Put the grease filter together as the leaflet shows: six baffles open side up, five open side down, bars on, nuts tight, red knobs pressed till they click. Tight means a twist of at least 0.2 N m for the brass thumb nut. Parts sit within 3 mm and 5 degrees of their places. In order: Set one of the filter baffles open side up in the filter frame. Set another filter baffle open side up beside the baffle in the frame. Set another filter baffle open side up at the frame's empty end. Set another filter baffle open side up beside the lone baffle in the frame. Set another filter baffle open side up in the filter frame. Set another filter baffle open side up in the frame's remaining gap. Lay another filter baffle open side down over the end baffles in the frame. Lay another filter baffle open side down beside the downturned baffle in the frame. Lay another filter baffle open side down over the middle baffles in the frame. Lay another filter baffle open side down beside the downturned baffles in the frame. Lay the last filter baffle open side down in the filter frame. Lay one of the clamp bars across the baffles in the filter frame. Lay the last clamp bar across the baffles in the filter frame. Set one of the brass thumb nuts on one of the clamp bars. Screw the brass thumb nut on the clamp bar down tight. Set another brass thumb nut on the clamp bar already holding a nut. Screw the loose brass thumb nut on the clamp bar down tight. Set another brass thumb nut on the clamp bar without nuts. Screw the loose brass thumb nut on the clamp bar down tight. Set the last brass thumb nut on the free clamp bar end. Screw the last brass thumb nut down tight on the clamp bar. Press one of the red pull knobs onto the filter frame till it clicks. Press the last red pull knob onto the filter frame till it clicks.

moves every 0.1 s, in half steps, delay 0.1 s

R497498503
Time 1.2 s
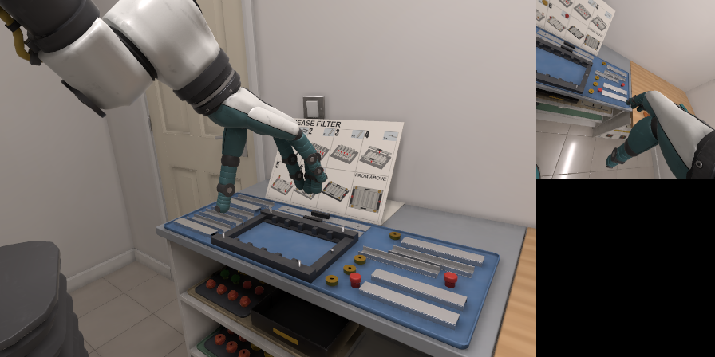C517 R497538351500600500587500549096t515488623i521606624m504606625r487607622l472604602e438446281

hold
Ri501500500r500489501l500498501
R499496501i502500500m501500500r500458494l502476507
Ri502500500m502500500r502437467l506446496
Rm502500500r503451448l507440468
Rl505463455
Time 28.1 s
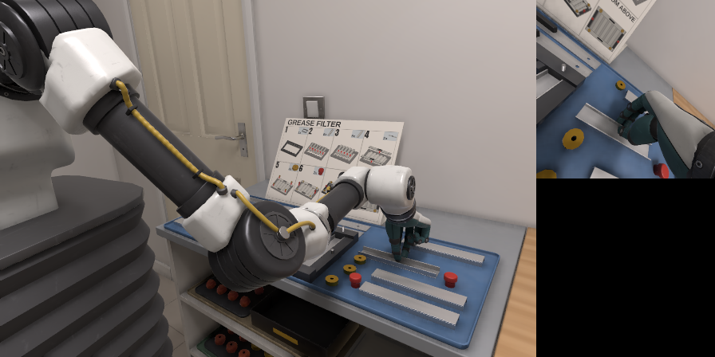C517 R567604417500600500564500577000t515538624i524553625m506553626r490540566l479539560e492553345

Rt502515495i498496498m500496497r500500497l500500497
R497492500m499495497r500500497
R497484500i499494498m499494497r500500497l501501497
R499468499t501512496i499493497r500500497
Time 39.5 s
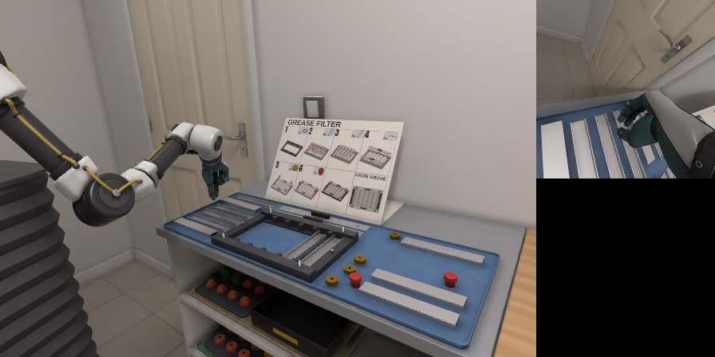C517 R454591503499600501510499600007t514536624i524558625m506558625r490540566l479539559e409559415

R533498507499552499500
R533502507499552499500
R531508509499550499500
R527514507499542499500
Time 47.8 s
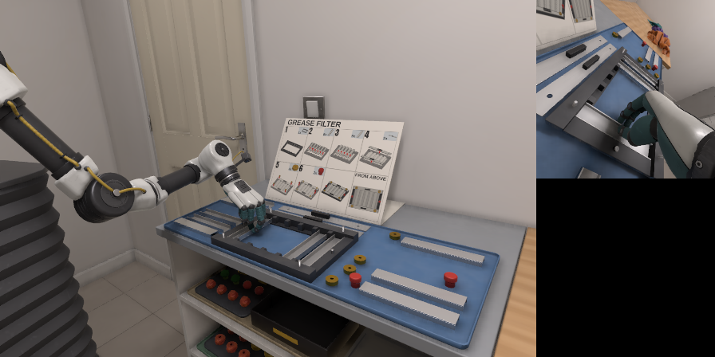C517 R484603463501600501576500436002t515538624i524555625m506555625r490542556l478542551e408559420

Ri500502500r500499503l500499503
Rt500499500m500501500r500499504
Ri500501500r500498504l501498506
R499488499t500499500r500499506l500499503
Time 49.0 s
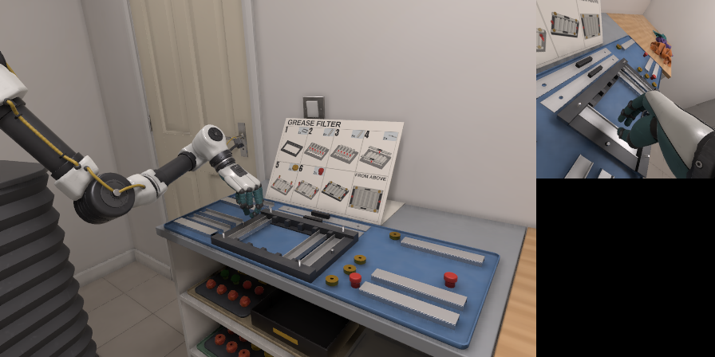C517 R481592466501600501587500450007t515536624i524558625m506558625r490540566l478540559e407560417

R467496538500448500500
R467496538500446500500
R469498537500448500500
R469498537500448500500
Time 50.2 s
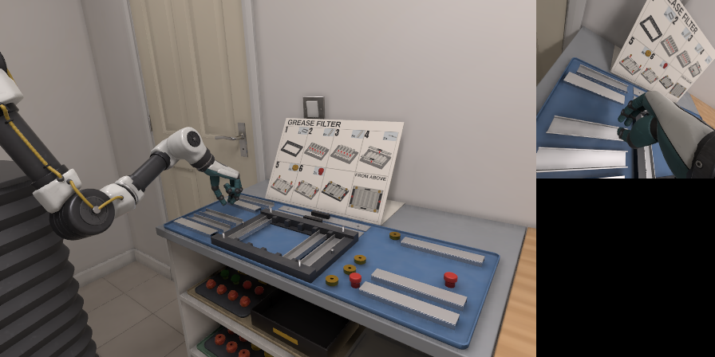C517 R462592490500600500582500558007t515536624i524558625m506558625r490540566l479539560e399565411

R479516524501468499500
R482514518501474501500
R487508513501482501500
R494502506500490500500
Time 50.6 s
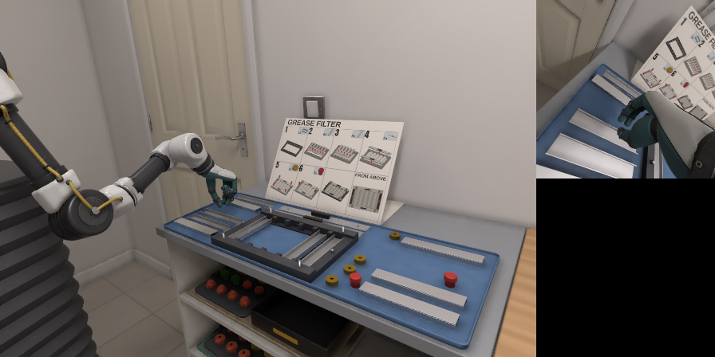C517 R458596495500600500566500575007t515536624i524558625m506558625r490540566l479539560e398565412

hold
hold
hold
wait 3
R499514501
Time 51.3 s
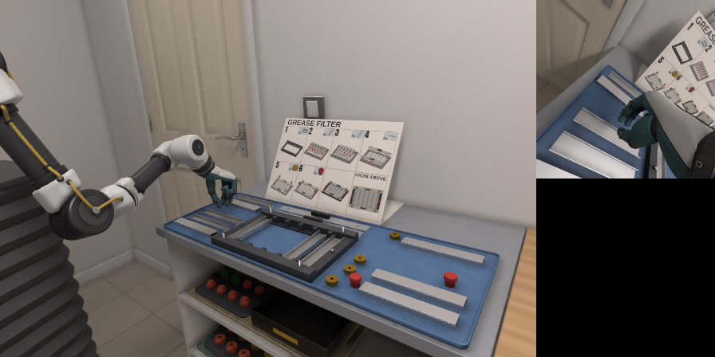C517 R458596495500600500564500576007t515536624i524558625m506558625r490540566l479539560e399565412

R497530503500502500500
R496534501
R497526500
R499516499
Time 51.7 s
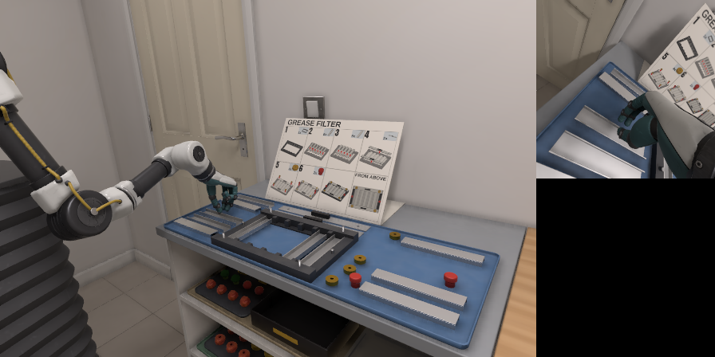C517 R458603495500600500565500576007t515536624i524558625m506558625r490540566l479539560e396566412

R499506501
R497502500
hold
hold
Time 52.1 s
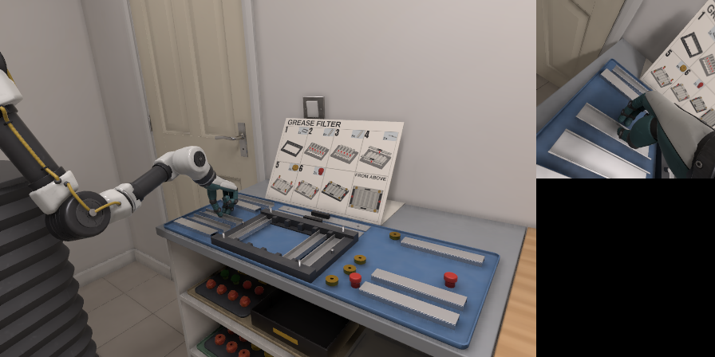C517 R458604495500600500565500576007t515536624i524558625m506558625r490540566l479539560e396566412

hold
Rt500504500i500496500m500495500
hold
Ri500495500m500495500
Rt500504500i500495500m500501500
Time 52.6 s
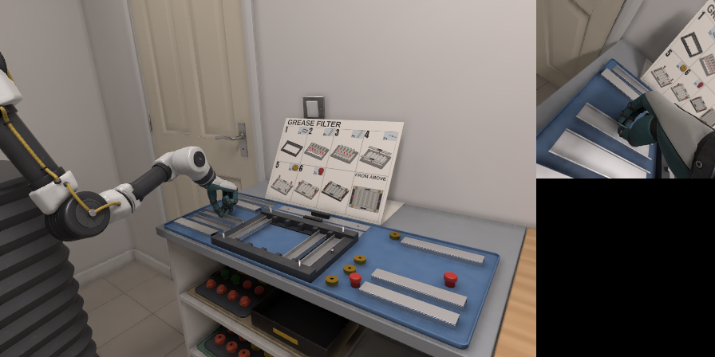C517 R458604495500600500565500576001t515539624i524554625m506554625r490540566l479539560e396566412

Rt500499500i500498500m500499500
Rt501505498i499498498m500497498r500501499l500500499
Rt501510496i498496497m500494497r500500497l500500497
Rt502514495i498495498m499494497l501500497
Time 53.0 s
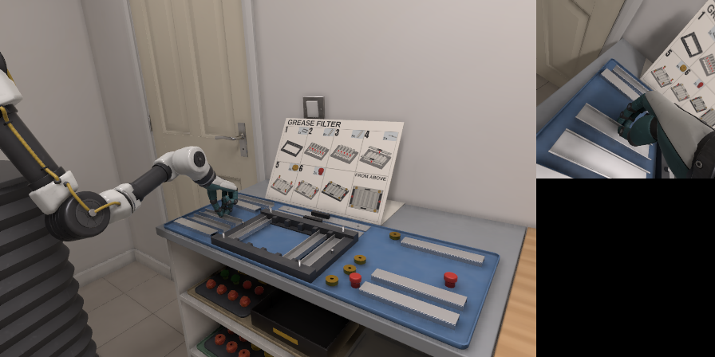C517 R458604495500600500565500576000t515540624i524553625m507553625r490540565l479539558e396566412

R499492501r500500497
R499482501i499494498r500500497l501501497
R499468501t501511496m500494497
R497452500r500500497l500500498
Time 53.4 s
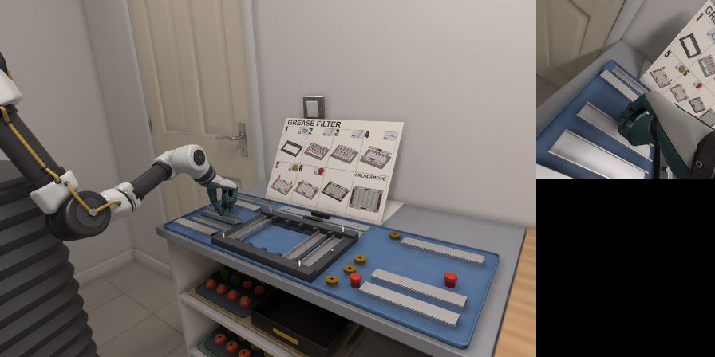C517 R458601495500600500565500576000t515540624i523553625m506553625r491540561l479540555e397565412

R501446496500504500500r500500497l500500498
R509454489500512500500
R517466480499524499500
R524478470497534500500t501512496r499501499l500501499
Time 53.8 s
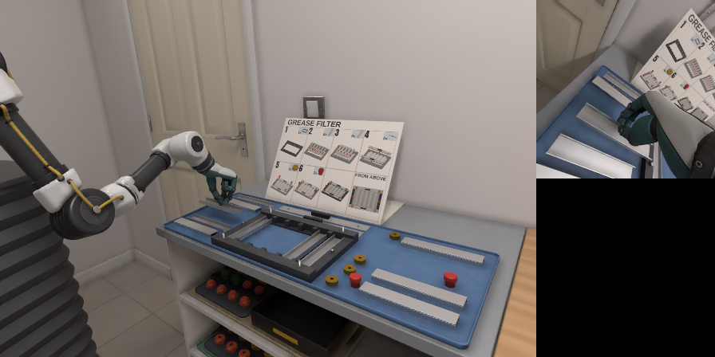C517 R461592492500600500574500567000t515540624i524553625m506553625r491540558l479540553e400564411

R530486465497540500500
R533492459497544500500
R533496459497546500500r500501499l500501499
R533498459499546499500
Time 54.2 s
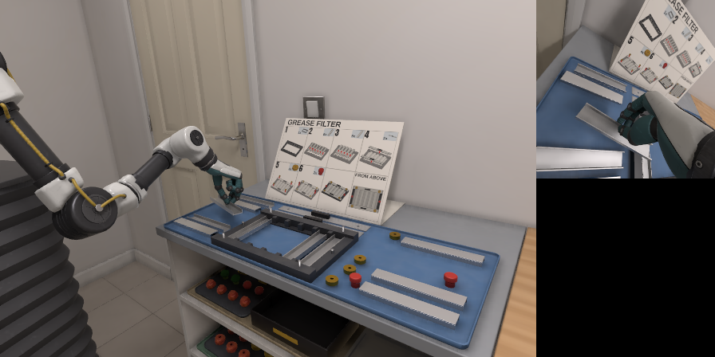C517 R468591484499600498592501540000t515540624i524553625m506553625r490541557l478541552e402563410

R534498460499546499500
R534496458496546499500r500501499
R534496460496546499500
R534496460497546500500
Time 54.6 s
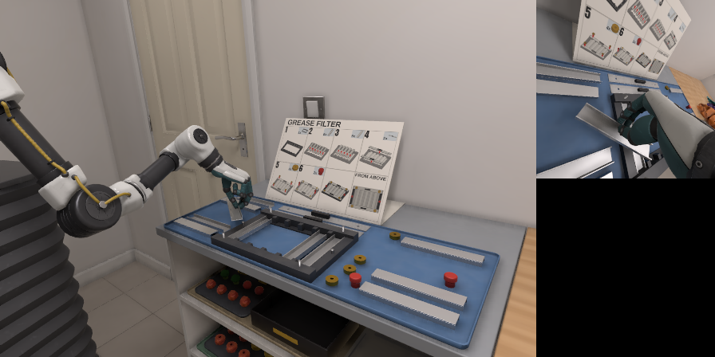C517 R475591476499600497599501511000t515540624i524553625m506553625r490542556l478542551e405562410

R533496459497546500500
R534496458497546500500
R533496459497546500500
R533496459497546500500
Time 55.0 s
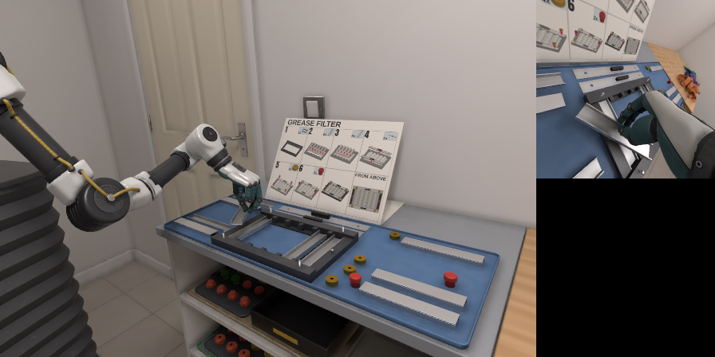C517 R482591467498600496597502477000t515540624i524553625m506553625r490542556l478542551e410559412

R533496462497546500500
R531500463497544500500
R528502466497538497500
R523502469497532497500
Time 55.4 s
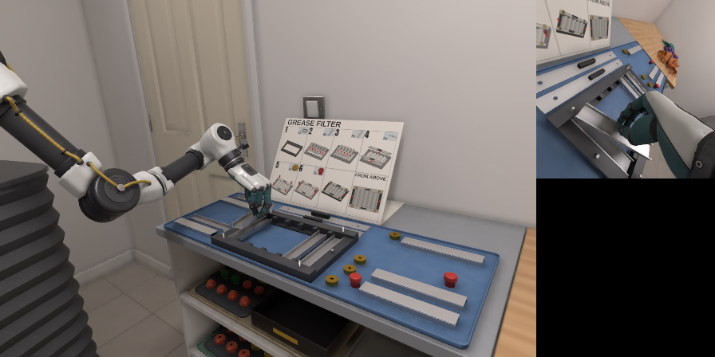C517 R489592459497600496585501448000t515540624i524553625m506553625r490542556l478542551e414556416

R516502476497526500500
R511500483499520501500
R507504490500512500500
R501510496
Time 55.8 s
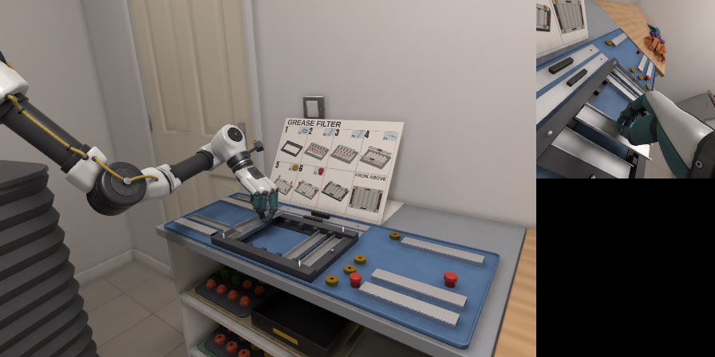C517 R493593455496600496576500435000t515540624i524553625m506553625r490542556l478542551e416554418

R499512499
hold
hold
hold
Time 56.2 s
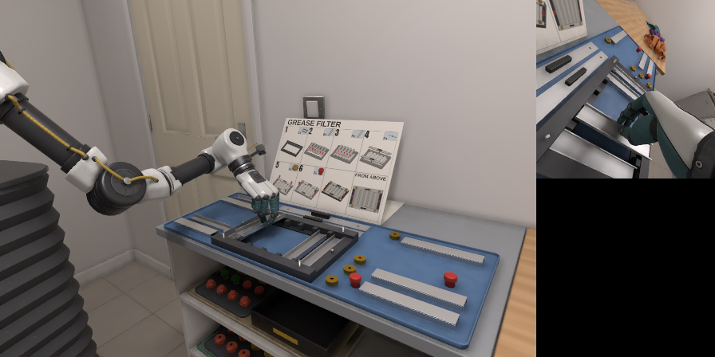C517 R493595455496600496576500435000t515540624i524553625m506553625r490542556l478542551e416554418

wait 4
R496506499500500497500
R496514499t500512495m499495498r499501500
R497514500
R500508503501500499500
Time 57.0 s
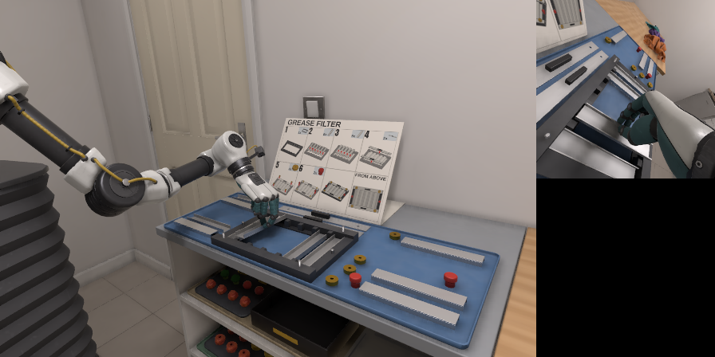C517 R493598455497600495576499435000t514541624i524553625m506553625r490542556l478542551e415555418

R499510501504500496500
R497514500506500494500
R494518497506500494500
R494518497504500496500
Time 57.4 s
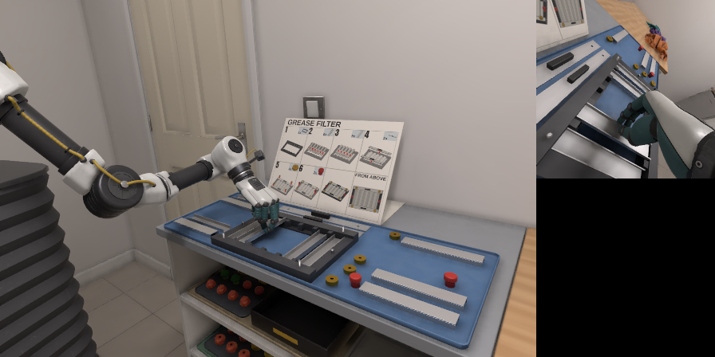C517 R493601455500600498576499435000t514541623i524553625m506553625r489543556l478542551e414556417

R496510499503500497500
hold
hold
Rt501509497i499496498m500496498
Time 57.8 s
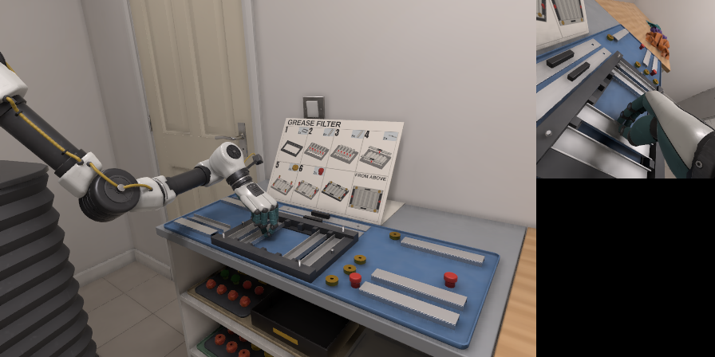C517 R492603455502600500576499435000t514540624i524554625m506554625r489543556l478542551e413557416

Rt500503499i500498499m500499499
Rt500499500i500501500m500501500
Rt500497500i500503500m500503500
hold
Rt500498500
R499496499
R499488499t500498500
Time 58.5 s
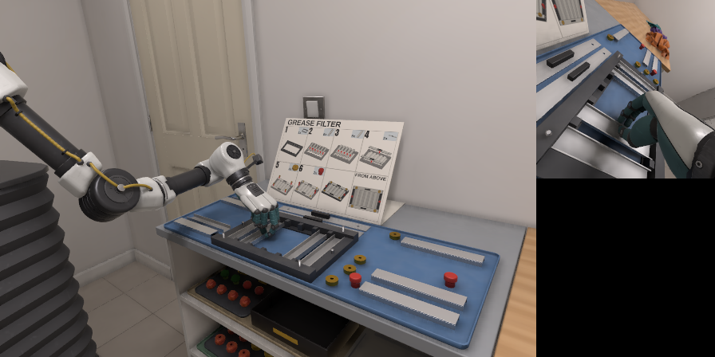C517 R493603455501600500576499435003t514538623i524556625m506556625r489543556l478542551e413556416

R497478500
R497460500i500502500m500502500r500499502l500499501
R496446501t501499501r500498506l501498505
R489452506500492500500l500499504
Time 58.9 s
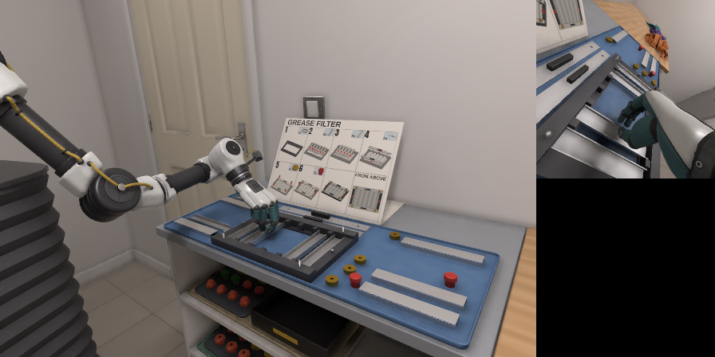C517 R493598455502600500576499435006t514537623i524557625m506558625r490542558l478541552e415556414

R479466513500480500500l500499502
R467480521500468500500t500499500r500500502l500500502
R459486530500458500500r500500502
R452492534500450500500
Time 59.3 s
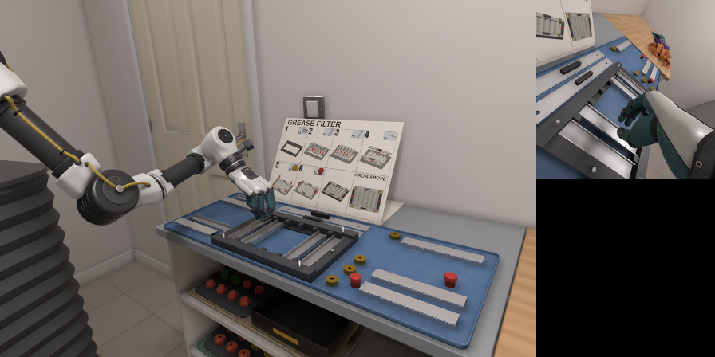C517 R487592459502600500588499453008t515535624i524558625m506558625r490541563l478540557e412558410

R449496534500448500500r500500502l501500502
R448498535499448501500r500500502
R449496537499448501500
R449498537500448500500l500500501
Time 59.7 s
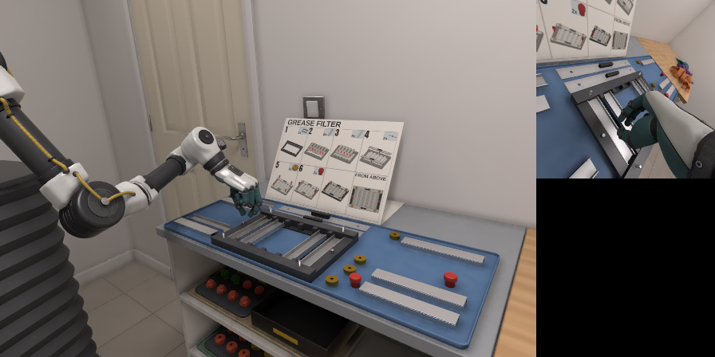C517 R477592466501600500599499485008t515535624i524558625m506558625r490541565l479540558e406561404

R449498534501448501500
R448498535501448501500
R449496537500448500500
R449498537500448500500
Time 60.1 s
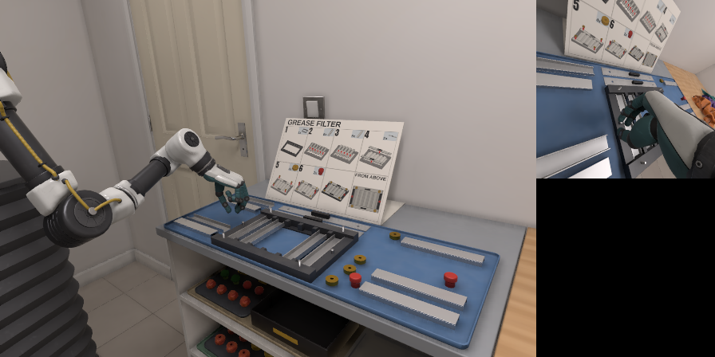C517 R467592473501600500597499523008t515535624i524558625m506558625r490541566l478539559e401564401

R449498537501448501500
R452504534501450501500
R455508531500452500500
R460514528500460500500
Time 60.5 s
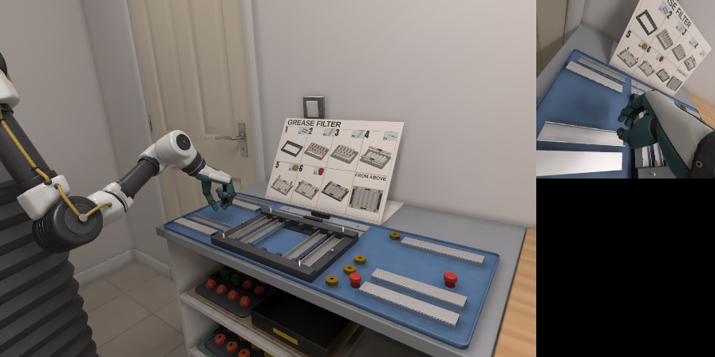C517 R456593481501600500579499561008t515535624i524558625m506558625r490541566l478539559e397565399

R467516524500466500500
R475514517500476503500
R482510513501482501500
R490504507500490500500
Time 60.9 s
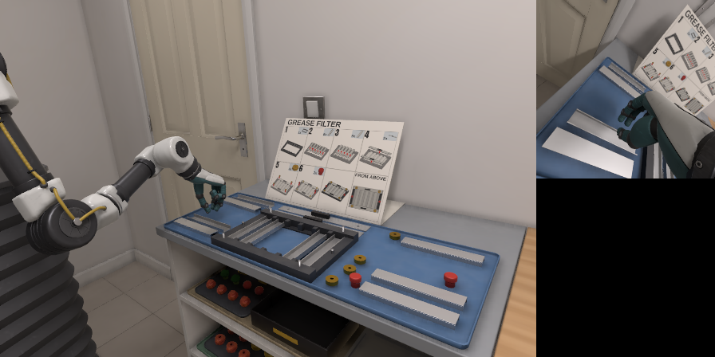C517 R450596485500600500566500575008t515535624i524558625m506558625r490541566l478539559e395566400

hold
hold
hold
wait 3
R499514501
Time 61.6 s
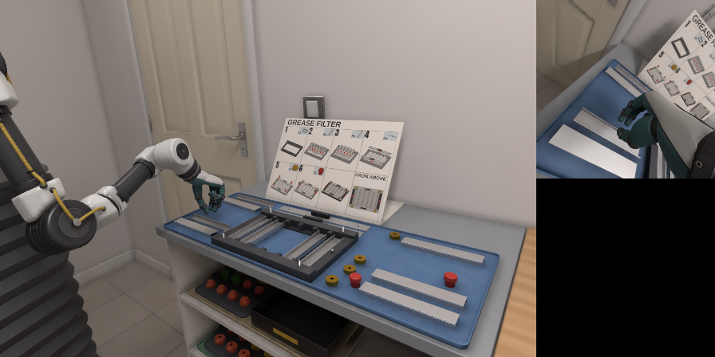C517 R450597486500600500565500576008t515535624i524558625m506558625r490541566l478539559e395566400

R499530501
R497534500
R497524500
R499514501
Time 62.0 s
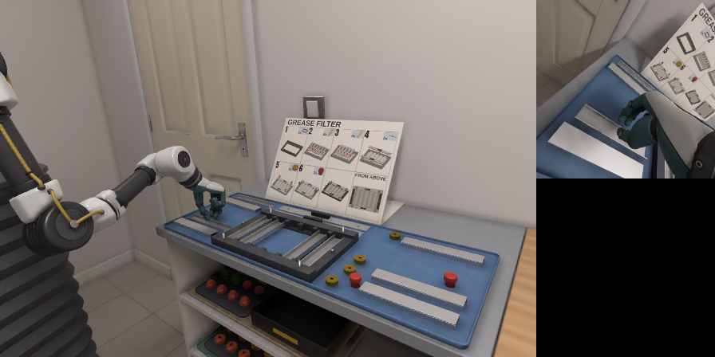C517 R450603486500600500565500576008t515535624i524558625m506558625r490541566l478539559e392567400

R499508501
hold
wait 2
Rt500504500i500496500m500496500
hold
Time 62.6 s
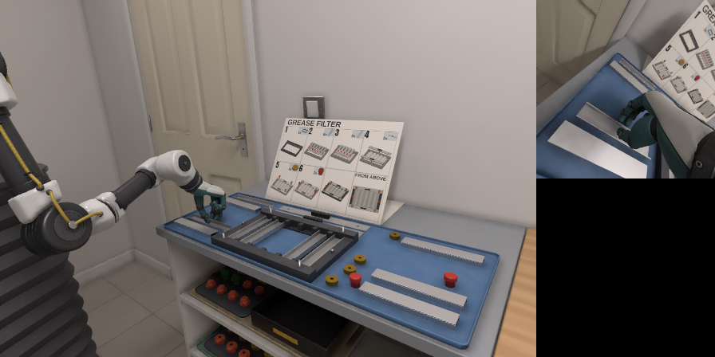C517 R450604486500600500565500576008t515535624i524558625m506558625r490541566l478539559e392567400

Rt500504500i500496500m500496500
Rt500504500i500496500m500495500
Rt500504500i500496500
Rt500501499i499499499m500499499
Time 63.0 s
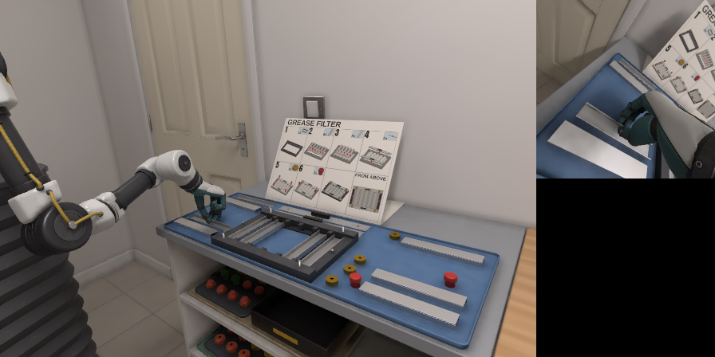C517 R450604486500600500565500576000t515539625i524553626m506553626r490541566l478539559e392567400

Rt501507497i499498498m500498497r500500499l501500499
Rt502512495i498495498m500495497r500500497l501500497
R499492501t502514495i499494498m500494497
R499484501t501512496r500500497l501500497
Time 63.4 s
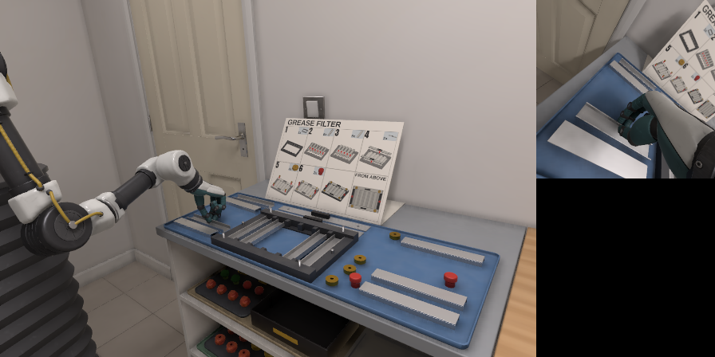C517 R450604486500600500565500576000t515540624i523553625m506553625r490541564l479540557e392567400

R499468501r500500497
R497452500l500500498
R503448497500506500500r500501497l500500498
R513456490500514500500
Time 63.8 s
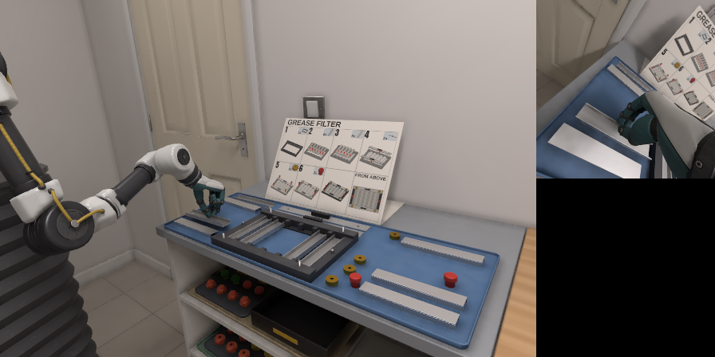C517 R450596486500600500566500575000t515540624i524553625m507553625r490541560l479540554e395566400

R525468480499524501500r500501497l500501498
R537478472497534500500
R545486466497540500500
R550492465497544500500r500501498l500501499
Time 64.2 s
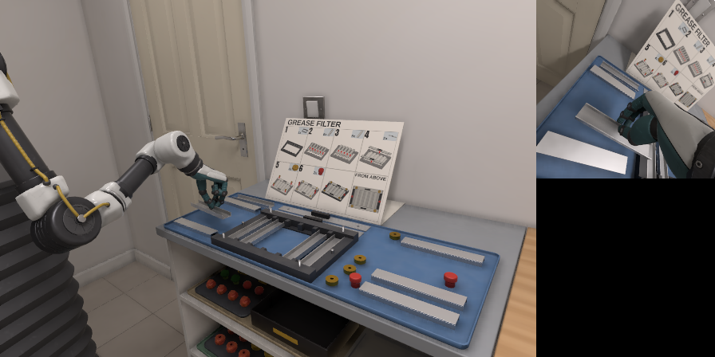C517 R456592481500600499579501561000t515540624i524553625m507553625r490541557l478541552e400564398

R551496463499546499500
R550498462499546499500
R550496462497546500500
R551496463496546499500
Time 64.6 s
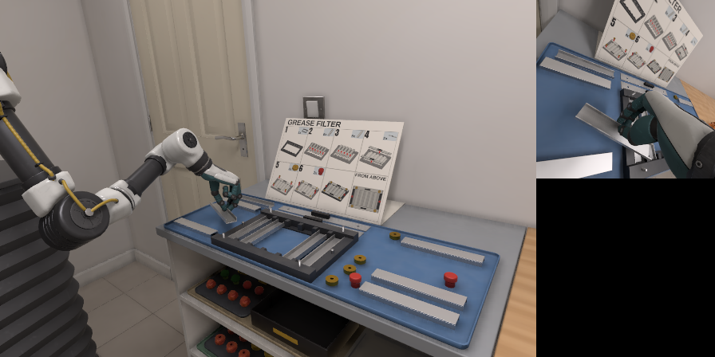C517 R468591473499600498595501532000t515540624i524553625m507553625r490542556l478541551e405561398

R552498462496546499500
R550498462497546500500
R550496462497546500500
R550496462497546497500
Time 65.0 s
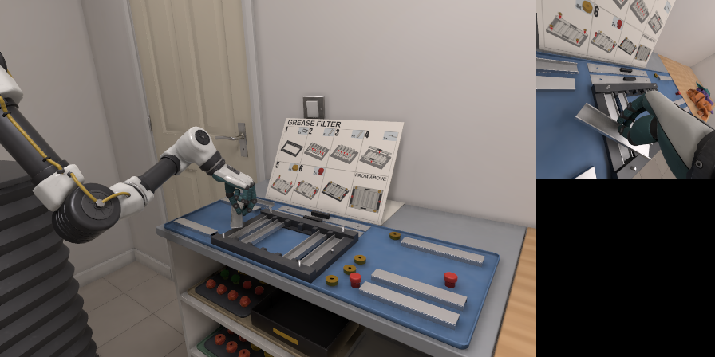C517 R480591463498600497600502494000t515540624i524553625m507553625r490542556l478541551e411558401

R551496461497546497500
R551496461497546500500
R551496463497546500500
R547498465497542500500
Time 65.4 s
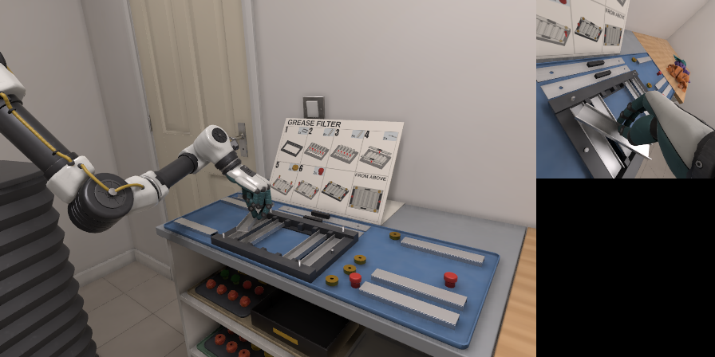C517 R491591455497600496592501461000t515540624i524553625m507553625r490542556l478541551e417554406

R541502468497538500500
R534504472499534499500
R527502479499526499500
R518500484499518499500
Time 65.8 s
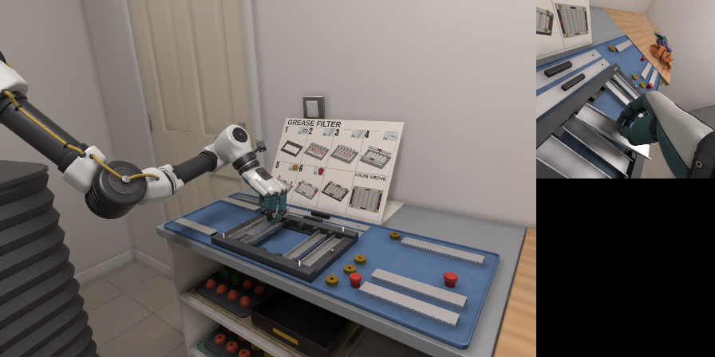C517 R499593449496600496581501441000t515540624i524553625m507553625r490542556l478541551e421551412

R511502489499512499500
R503510494
R499510499
R497504500
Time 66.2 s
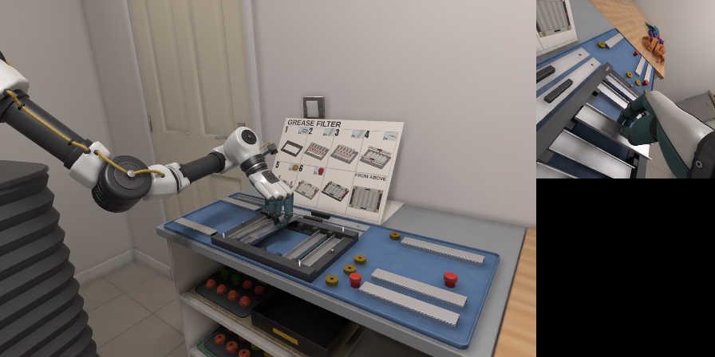C517 R501595447496600495576500435000t515540624i524553625m507553625r490542556l478541551e421550414

hold
hold
hold
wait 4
R497506500501502499500
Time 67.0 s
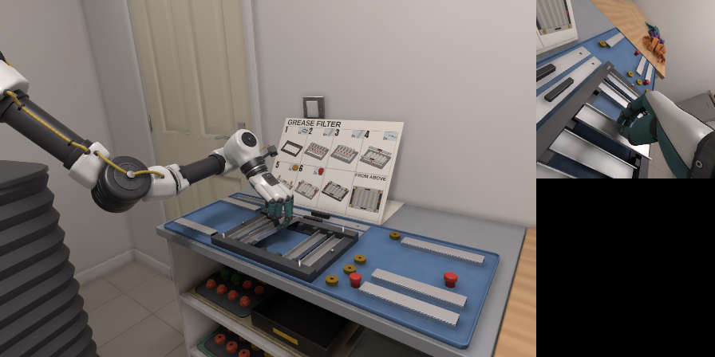C517 R501595448496600495576500435000t515540624i524553625m507553625r490542556l478541551e421551414

R496514501501502496500
R496514501
R499508501
R500510500503500497500
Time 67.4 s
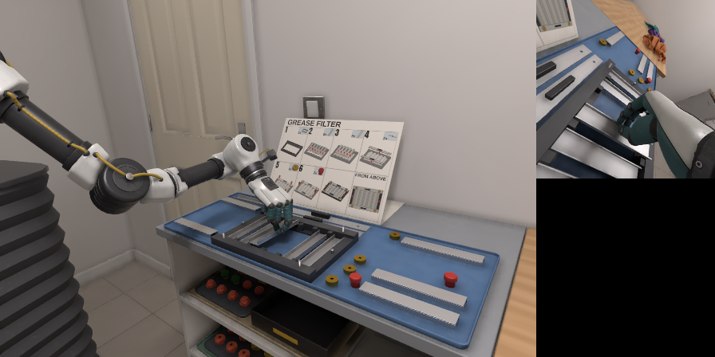C517 R501599448498600496576499435000t515541624i524553625m507553625r490542556l478541551e420551415

R496514499507500496500
R494518497508500494500
R496516496
R496510499503500497500
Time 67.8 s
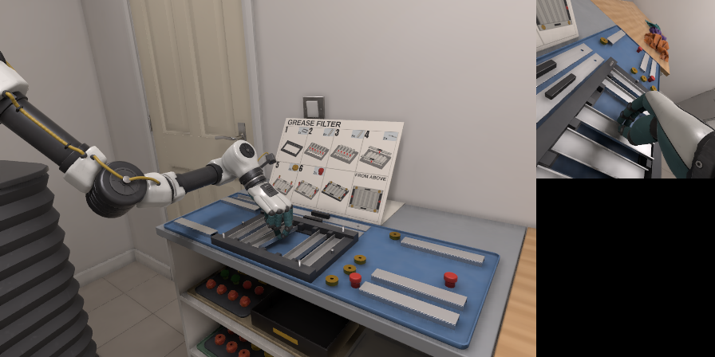C517 R501603448501600500576500435000t515541624i524553625m507553625r490542556l478541551e418553412

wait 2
Rt502509497i499496498m499496498r500501500
Rt501503499i500499499m500498499r500501500
Rt500499500i500501500m500501500r500499500
Rt500497500i500503500m500503500r500499500
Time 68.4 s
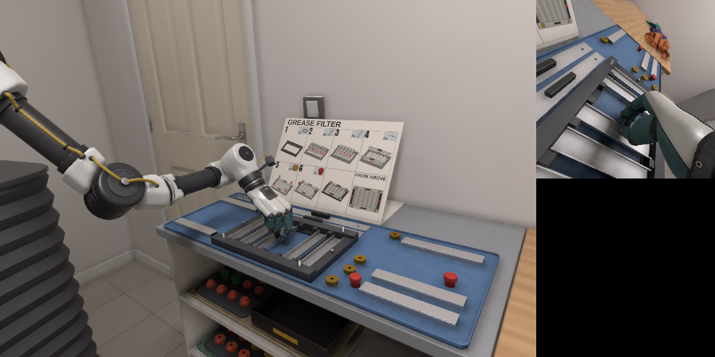C517 R501603448501600501576499435000t515539624i524555625m507555625r490542556l478541551e418553412

hold
Rt500498500
hold
R497488500
R497476500t500499500
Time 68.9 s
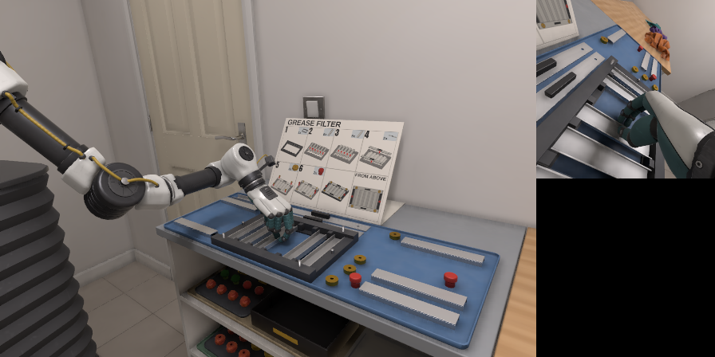C517 R501603448501600501576500435004t515538624i524557625m506557625r490542556l478541551e418553411

R499460499i500501500m500501500r500499502l500499502
R499448501500498500500t500499500r500499506l500499503
R494452517500490500500l501497504
R489466534499480501500m500501500l501499505
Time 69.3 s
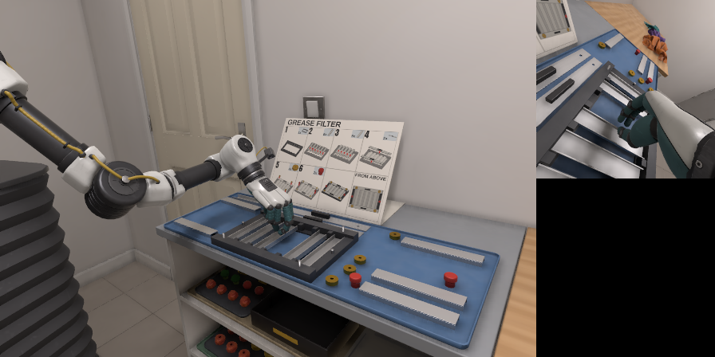C517 R501595448502600501576499436005t515537624i524557625m506557625r490541560l478540554e420552410

R483478557499468501500r500500502
R480486573500458500500t500499500r500500502l500501503
R476492583500450500500t500499501r500500502l500500502
R476496586500448500500r500500502
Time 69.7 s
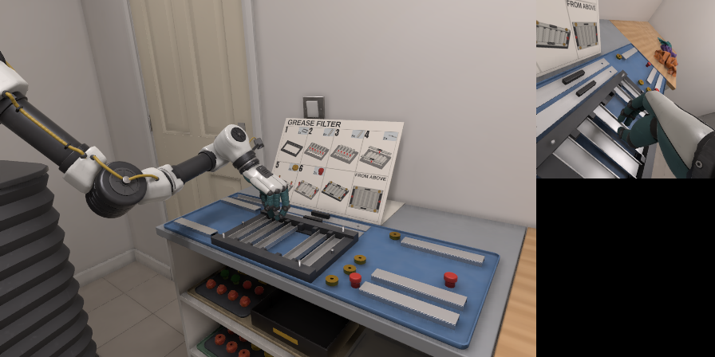C517 R497592463501600500592500462007t515536624i524557625m506558625r490541564l478539559e417554415

R476496586500448500500r500500502
R476496586501448499500
R477496588501448499500
R474498588500448500500
